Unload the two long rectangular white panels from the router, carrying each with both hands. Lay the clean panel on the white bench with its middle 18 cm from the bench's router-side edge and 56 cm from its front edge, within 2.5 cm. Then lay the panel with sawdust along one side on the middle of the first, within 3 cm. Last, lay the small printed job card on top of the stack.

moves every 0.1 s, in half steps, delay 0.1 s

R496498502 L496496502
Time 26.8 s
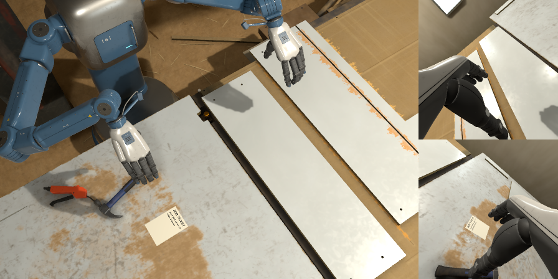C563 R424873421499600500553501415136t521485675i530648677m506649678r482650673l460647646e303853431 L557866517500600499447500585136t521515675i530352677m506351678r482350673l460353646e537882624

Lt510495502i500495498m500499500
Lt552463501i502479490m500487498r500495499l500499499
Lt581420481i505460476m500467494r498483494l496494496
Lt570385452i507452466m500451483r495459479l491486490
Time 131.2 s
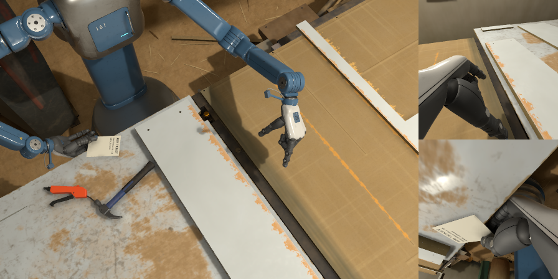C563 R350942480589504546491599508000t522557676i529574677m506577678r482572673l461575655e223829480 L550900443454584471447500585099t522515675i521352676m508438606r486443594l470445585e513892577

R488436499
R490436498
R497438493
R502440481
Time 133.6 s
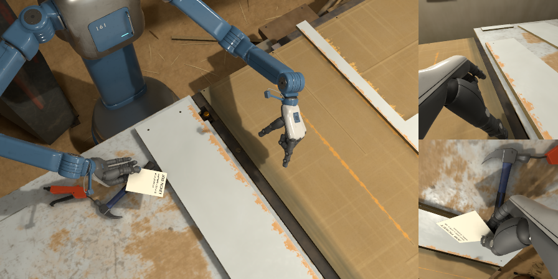C563 R413903422591528531470596500000t522557676i530574677m506575677r482572673l461574655e264836444 L550900443454584471447500585099t522515675i521352676m508438606r486443594l470445585e513892577

R619494485497506508500
R617494484497504508500
R618492483496504506500
R617494484496504506500
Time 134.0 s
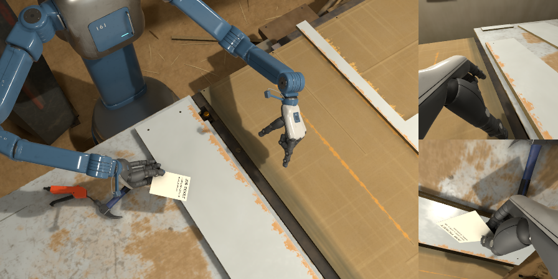C563 R438903418590533529466594500000t522557676i530574677m506575677r482572673l461574655e287836435 L550900443454584471447500585099t522515675i521352676m508438606r486443594l470445585e513892577

R603500484498504505500e621496480
R588506485498504505500e605496488
R567516483
R551524487
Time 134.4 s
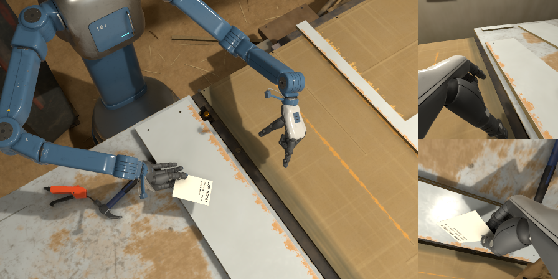C563 R459903414589537527462592499000t522557676i530574677m506575677r482572673l461574655e310835431 L550900443454584471447500585099t522515675i521352676m508438606r486443594l470445585e513892577

R537530485
R531532485 L496496502
R525534483
R524534484
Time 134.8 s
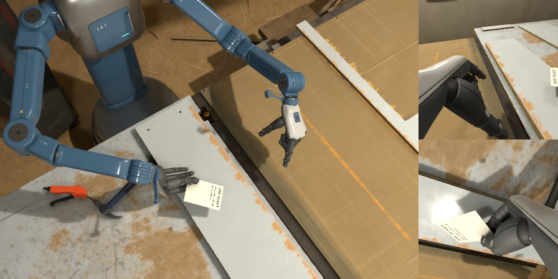C563 R469909411589538526461592499000t522557676i530574677m506575677r482572673l461574655e321839431 L550900443454584471447500585099t522515675i521352676m508438606r486443594l470445585e513892577

R524534484
R524536486
R524536486
R522532485
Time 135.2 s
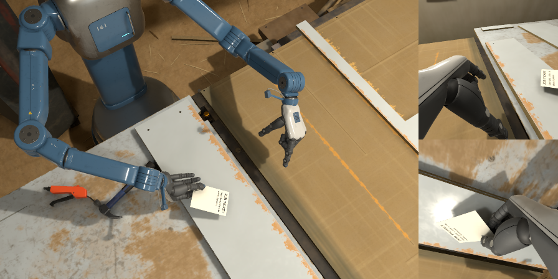C563 R475917407589538527461592499000t522557676i530574677m506575677r482572673l461574655e331844432 L550900443454584471447500585099t522515675i521352676m508438606r486443594l470445585e513892577

R514518491
R504506498
hold
hold
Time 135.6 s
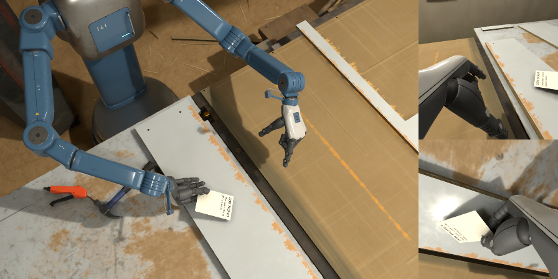C563 R478921405589538526461592499000t522557676i530574677m506575677r482572673l461574655e334846433 L550900443454584471447500585099t522515675i521352676m508438606r486443594l470445585e513892577

hold
hold
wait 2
R496496500
hold
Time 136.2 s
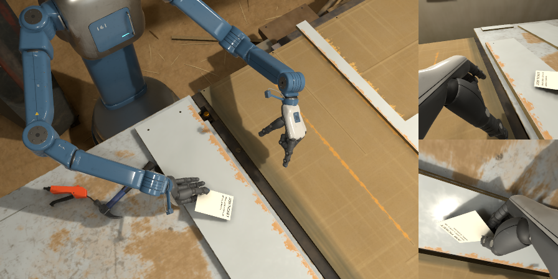C563 R478921405589538526461592499000t522557676i530574677m506575677r482572673l461574655e333846433 L550900443454584471447500585099t522515675i521352676m508438606r486443594l470445585e513892577

hold
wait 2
Rt500504499i500497499m500498499
Rt500501500i500499500m500499500
Rt500499500i500501500m500501500r500501500l500501500
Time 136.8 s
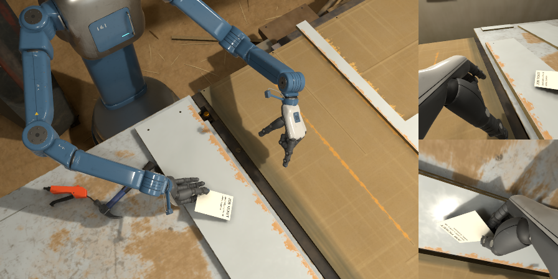C563 R478921405589538526461592499000t522556676i530575677m506575677r482572673l461574655e333846433 L550900443454584471447500585099t522515675i521352676m508438606r486443594l470445585e513892577

hold
Rt500499500i500501500m500502500r500502500l500502500
Ri500501500m500502500r500502500l500502500
Rt500496500i500504500m500504500r500505500l500505500
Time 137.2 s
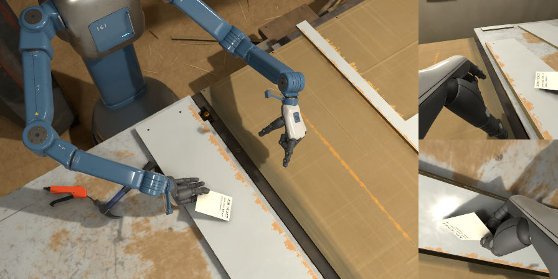C563 R478921405589538526461592499001t522555676i530576677m506577677r482573673l461576655e333846433 L550900443454584471447500585099t522515675i521352676m508438606r486443594l470445585e513892577

Rt500492500i500508500m500508500r500509500l500508500
Ri500508500r500511500l500507499
Ri500506501r500509500l500508500
Rm500502501l500507500
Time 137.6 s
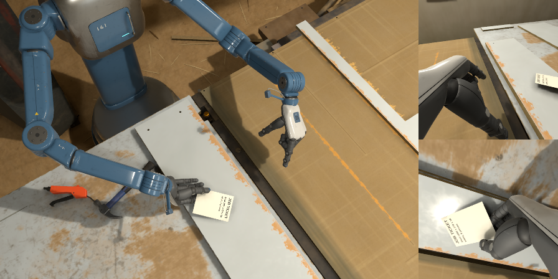C563 R478921405589538526461592499016t522547676i530585677m506585677r482585672l461585655e333846433 L550900443454584471447500585099t522515675i521352676m508438606r486443594l470445585e513892577

hold
Rm499502501
R498500501
Rm499501500
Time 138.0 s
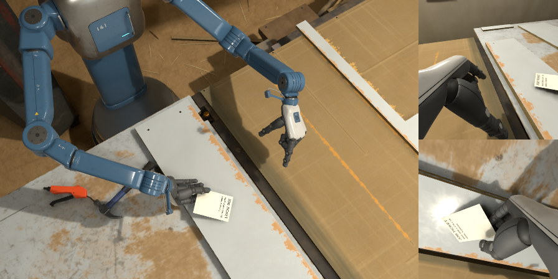C563 R478921405589538526461592499018t522547676i530586678m506586678r482587672l461590655e333846433 L550900443454584471447500585099t522515675i521352676m508438606r486443594l470445585e513892577

hold
R493500508
R479500517m500502500
R466500527
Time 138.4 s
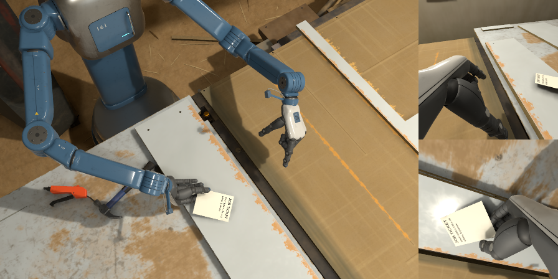C563 R477921406589538526461592499017t522547676i530586678m505585678r482587672l461590655e332845433 L550900443454584471447500585099t522515675i521352676m508438606r486443594l470445585e513892577

R459500531
R457500531
R458500529
R458496529500500500500t499496501i500503500m501506500r500504500l500503500
